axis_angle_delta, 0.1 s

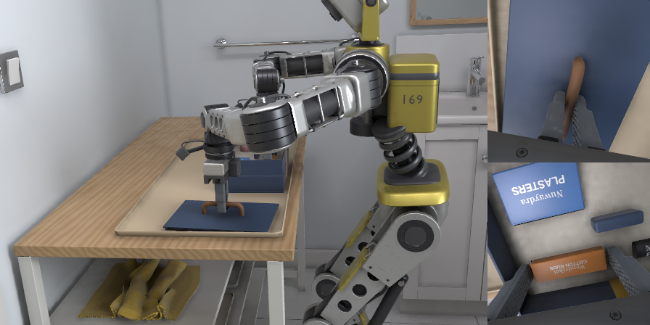R 289 17 77, 0 0 -100, 11 -99 0, 92. L 352 255 37, 0 0 -100, 2 -100 0, 11. Base. Camera -18 1411 534, 25 -92 -31, -97 -25 -5

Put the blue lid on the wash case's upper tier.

right position: 0.0 0.0 1.0; rotation: -0.82 0.57 -0.04 0.1; gripper: 9.8
left position: 0.0 0.0 1.0; gripper: 0.0
base: 0.0 0.0 0.0
